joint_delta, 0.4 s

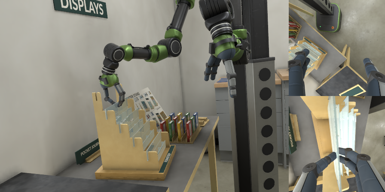R joints -28 25 72 -21 -81 -126, 575 27 291, -21 12 -97, -87 43 24, 0, tips 0 -8 144, 12 8 145, -12 7 146. L joints 49 -6 129 -16 -103 -145, 282 463 385, 0 -26 -97, -1 97 -26, 126, tips 0 75 145, 12 -74 147, -12 -74 147. Torso joints 841. Base. Camera 665 1210 504, -18 -97 -16, -97 20 -11

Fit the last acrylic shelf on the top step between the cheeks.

R501501514502486493505t500496500i500504500m500504500
